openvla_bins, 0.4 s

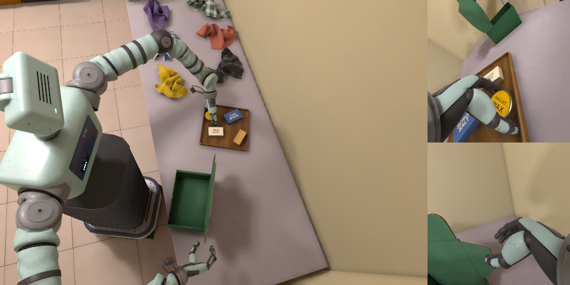R -32 365 909, 20 -54 82, 95 30 -3, 36, tips 13 15 104, 18 64 105, 3 64 105. L -20 -135 1337, -10 41 91, -36 -87 35, 74, tips 12 4 104, 18 -82 105, 4 -83 105. Base. Camera 1180, 10 -41 -91

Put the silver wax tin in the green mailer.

128 128 128 128 128 128 116 128 128 128 128 128 128 128 128 128 128 128 128 128 128 128 215 128 124 129 128 132 128 128 130 128 128 128 128
